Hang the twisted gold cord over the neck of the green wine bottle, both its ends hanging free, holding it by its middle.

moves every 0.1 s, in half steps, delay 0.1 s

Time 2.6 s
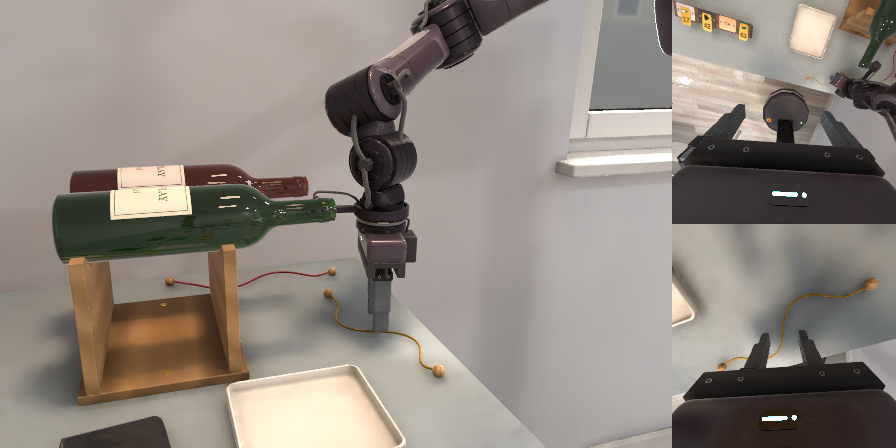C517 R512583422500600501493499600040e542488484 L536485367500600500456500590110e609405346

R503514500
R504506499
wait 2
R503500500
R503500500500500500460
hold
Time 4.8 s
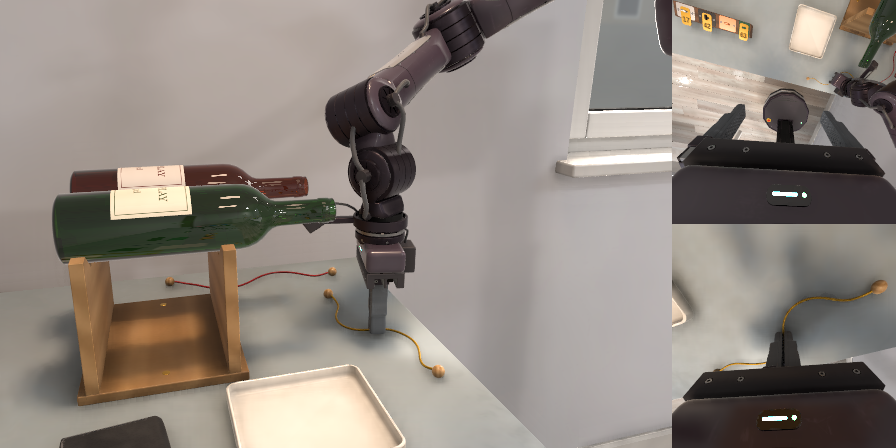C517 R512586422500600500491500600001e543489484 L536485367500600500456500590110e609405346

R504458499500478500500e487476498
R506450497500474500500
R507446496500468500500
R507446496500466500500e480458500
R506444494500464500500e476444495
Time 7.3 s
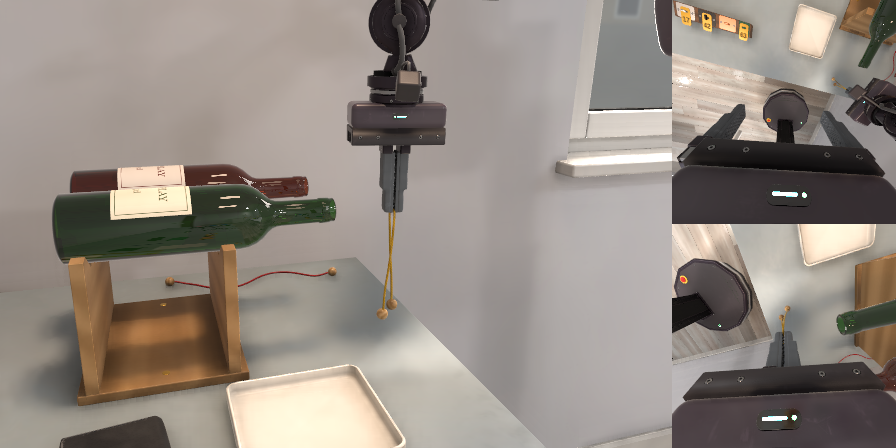C517 R515542419500600500401500486001e533445485 L536485367500600500456500590110e610405346

R504468501500482500500
R503476500500488500500
R503484500500494500500e502484490
hold
R501496499500498500500
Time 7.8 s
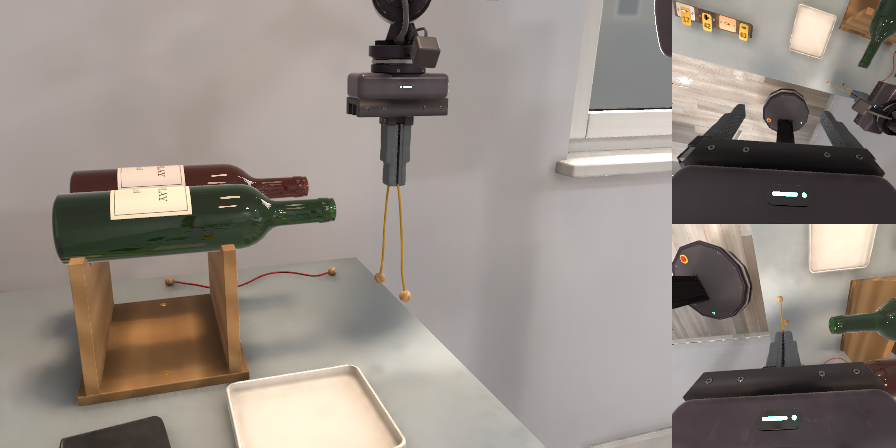C517 R515534419500600500404500471001e534439486 L536485367500600500456500590110e610405346

hold
hold
hold
hold
hold
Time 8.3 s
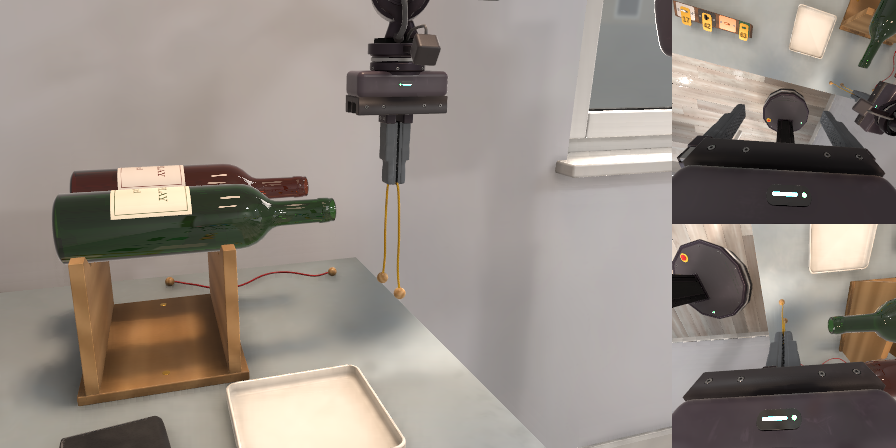C517 R515534419500600500405500470001e534439486 L536485367500600500456500590110e609405346

hold
hold
R499498499
R494498497
R486498494
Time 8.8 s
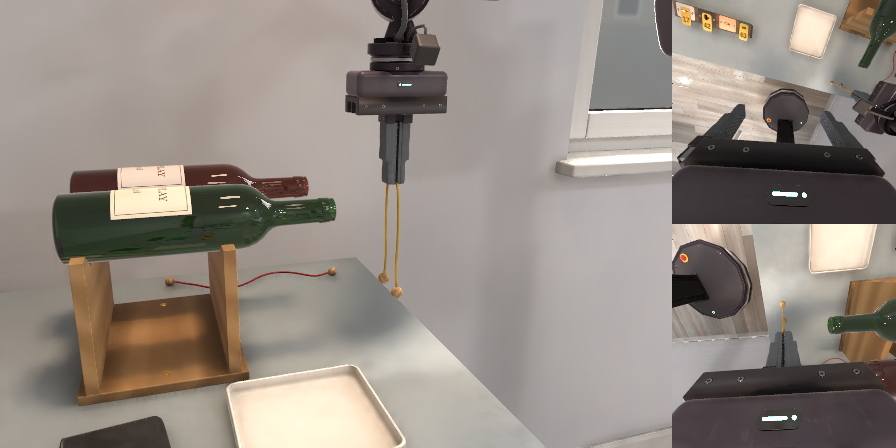C517 R515534419500600500405500470001e534439486 L537485367500600500456500590110e610405346

R476498490500502500500
R466498488
R456498487
R448498484
R442498481
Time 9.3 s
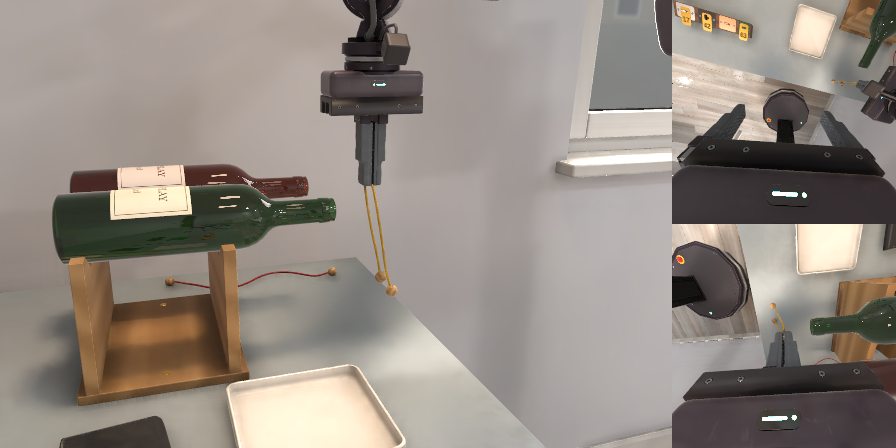C517 R505534415501600500404501471001e534440478 L536485367500600500456500590110e609405346

R444498482
R449500482
R459502487
R469504491
R480508494
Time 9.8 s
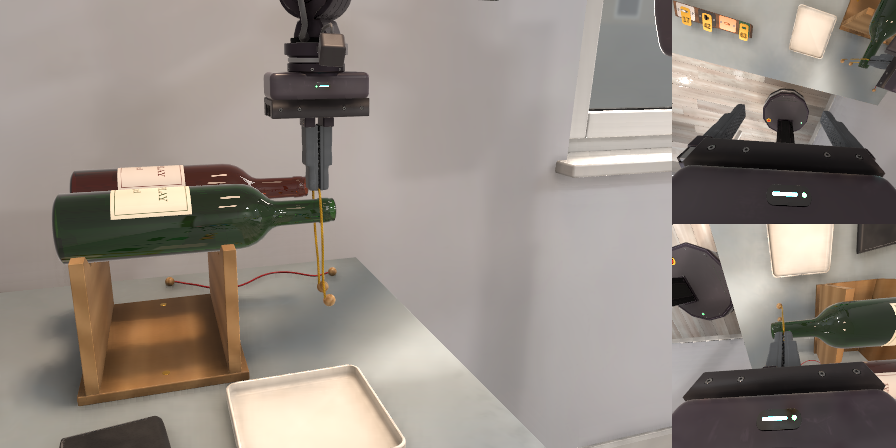C517 R491535411501600500404501471001e535442468 L536485367500600500456500590110e610405346

R487510496
R494508500500500503500
R501504501
R504502501
hold
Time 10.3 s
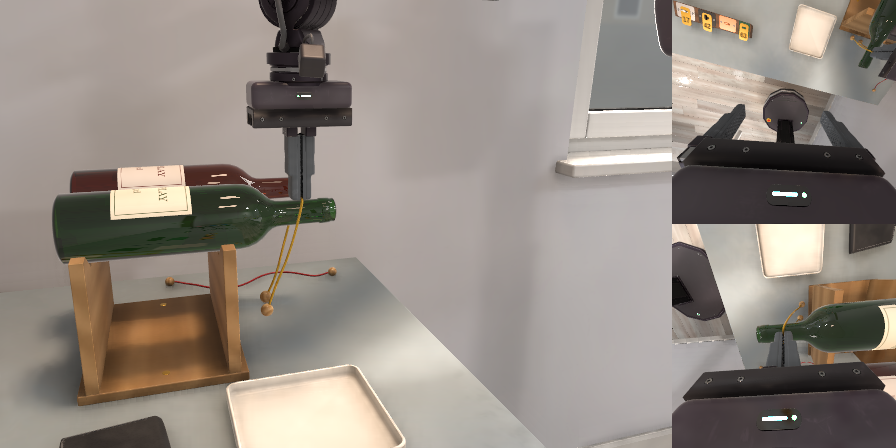C517 R487537410500600500404500471001e535445463 L536485367500600500456500590110e610405346

R504498501
hold
hold
hold
R506498503
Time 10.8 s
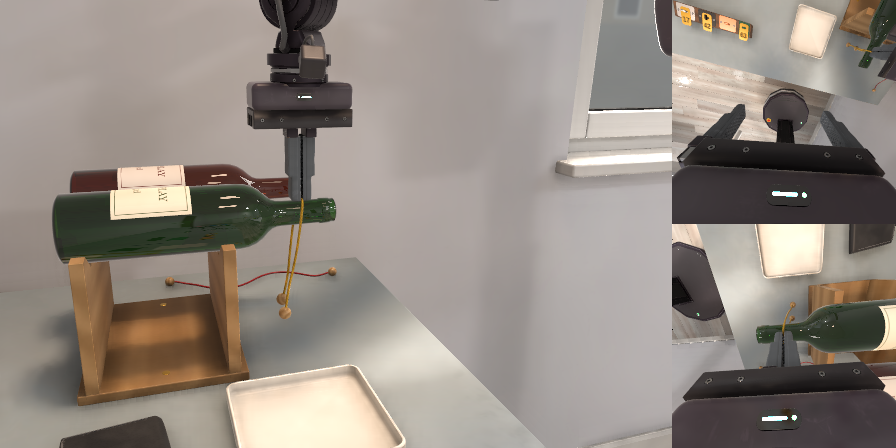C517 R487537410500600500404500471001e535445463 L536485367500600500456500590110e610405346

hold
hold
hold
hold
hold
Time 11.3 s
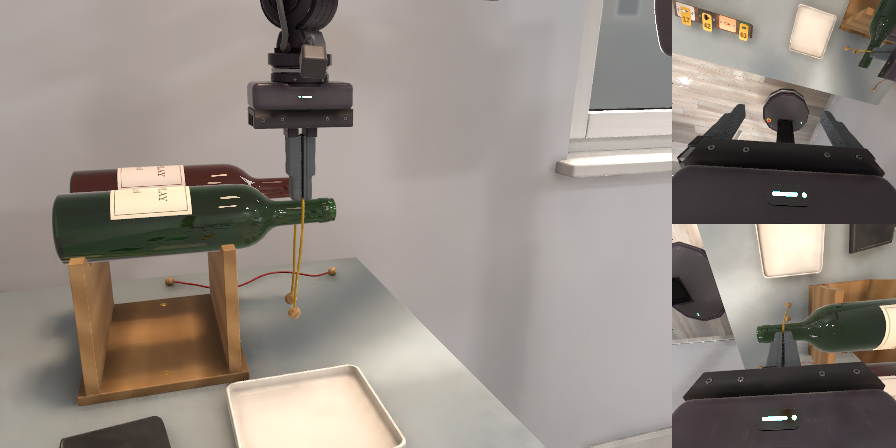C517 R487537410499600500404499471001e535445464 L537485367500600500456500590110e610405346

hold
hold
R504498501500500500534
hold
hold
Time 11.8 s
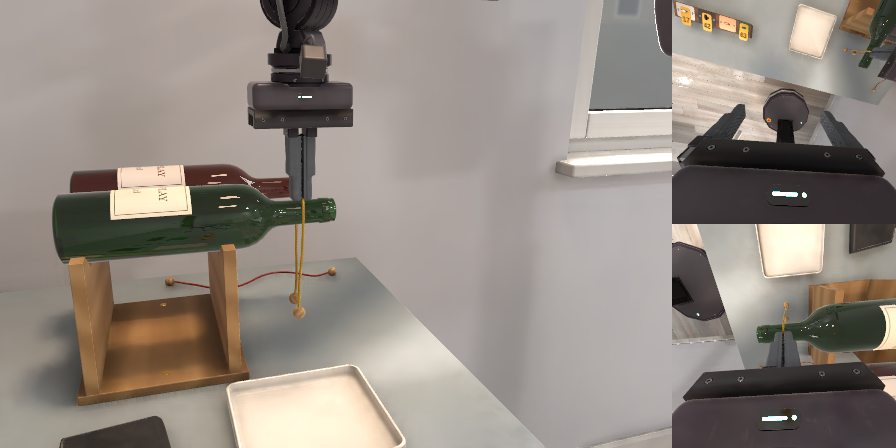C517 R487537410500600500404500471001e535445464 L536485367500600500456500590110e610405346

hold
hold
hold
hold
R504492501
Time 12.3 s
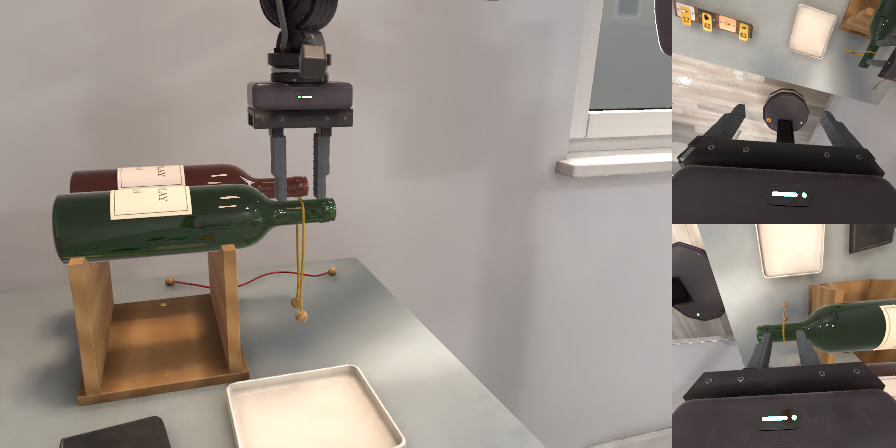C517 R487537410500600500404500471035e535445464 L536485367500600500456500590110e610405346

R504482501
R506464503
R510446504e504468499
R525436509
R544432513e504450530
